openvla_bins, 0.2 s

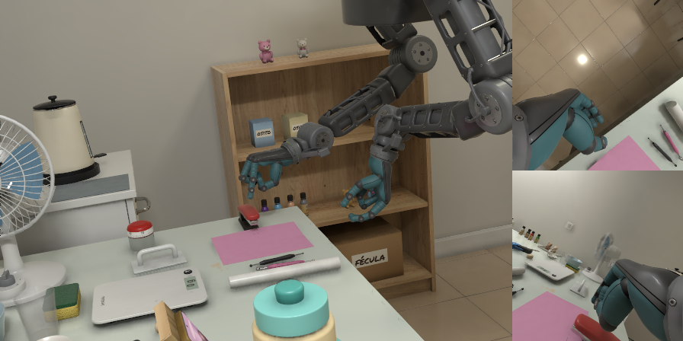R -12 57 1500, -39 92 -8, -85 -39 -36, 0, tips 21 45 80, 17 48 125, 6 44 74, -10 40 66. L 217 90 1445, -82 58 2, -55 -78 -29, 25, tips 15 -27 124, 24 -67 125, 7 -67 125, -10 -40 66. Base. Camera 583, -11 -96 -27

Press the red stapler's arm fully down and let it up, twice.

129 142 136 128 128 128 0 128 128 128 128 128 128 128 128 128 128 128 128 128 128 128 128 128 128 67 128 128 128 128 128 128 128 128 128 128 128 128 128 128 128
